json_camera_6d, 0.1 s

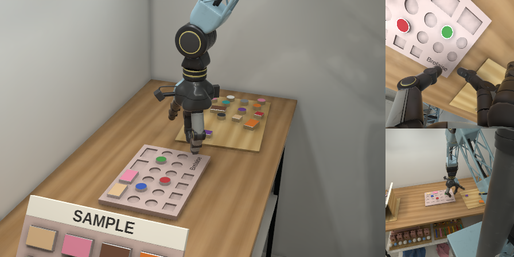R -1 30 1320, -3 89 45, -23 -45 86, 34, tips 0 -30 176, 30 125 156, 0 27 178, -30 123 159. Camera 694, 3 -89 -46
{"arm": {"position": [-0.001, 0.030, 1.320], "rotation": [-0.973, 0.075, -0.218, -0.229, -0.450, 0.864], "gripper": 0.034, "thumb": [0.000, -0.030, 0.176], "index": [0.030, 0.125, 0.156], "middle": [0.000, 0.027, 0.178], "ring": [-0.030, 0.123, 0.159]}}

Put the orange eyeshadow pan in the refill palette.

{"arm": {"position": [0.036, 0.005, 1.372], "rotation": [-0.973, 0.080, -0.215, -0.227, -0.451, 0.863], "gripper": 0.034, "thumb": [0.000, -0.030, 0.176], "index": [0.030, 0.125, 0.156], "middle": [0.000, 0.027, 0.179], "ring": [-0.030, 0.125, 0.157]}}
